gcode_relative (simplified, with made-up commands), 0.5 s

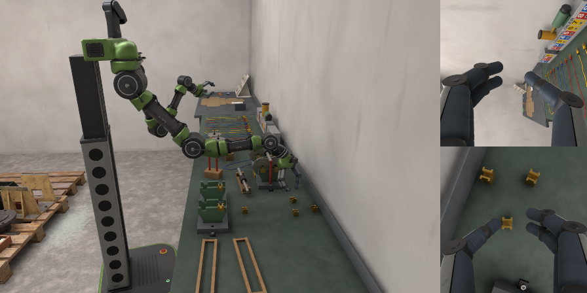R 734 -459 944, 4 -48 -88, -98 -18 6, 34, tips 0 -26 145, 12 25 146, -12 25 147. L 604 463 1258, 91 42 -2, -2 -1 -100, 30, tips 0 24 145, 12 -23 146, -12 -23 146. Base. Camera 102 -1550 1600, 25 90 -35, 96 -27 -2

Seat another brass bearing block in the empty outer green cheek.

T1 G91 G1 X7.3 Y1.1 Z-2.1 A3.9 B-1.4 C-4.5 S34.3
T2 G91 G1 X0.0 Y-0.3 Z0.1 A0.0 B0.0 C0.0 S29.8
